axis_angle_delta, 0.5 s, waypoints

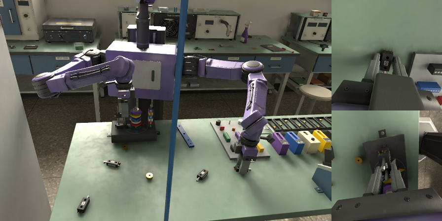R 325 -40 120, 1 1 -100, -98 -19 -1, 21. L 501 457 16, 1 0 -100, -100 -5 -1, 33. Base. Camera 1267 162 698, -86 -2 -51, -6 100 5

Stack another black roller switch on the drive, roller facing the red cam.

right position: -0.1 0.0 -4.2; rotation: -0.85 0.51 0.07 0.7; gripper: 0.0
left position: 0.0 0.0 0.0
base: 0.0 0.0 0.0
